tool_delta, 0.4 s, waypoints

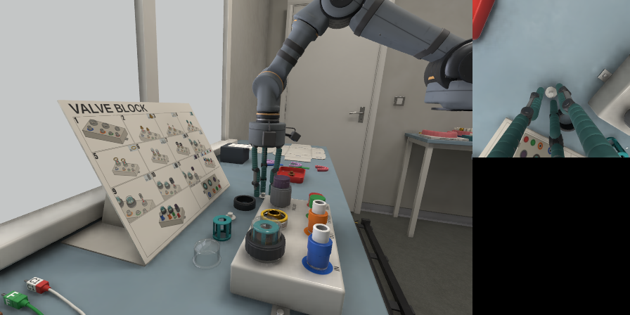R 89 245 645, 1 100 -1, 85 -1 -53, 32. Camera 269, 1 22 97, 100 -3 0

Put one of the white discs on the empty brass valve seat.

R500500502500500500476
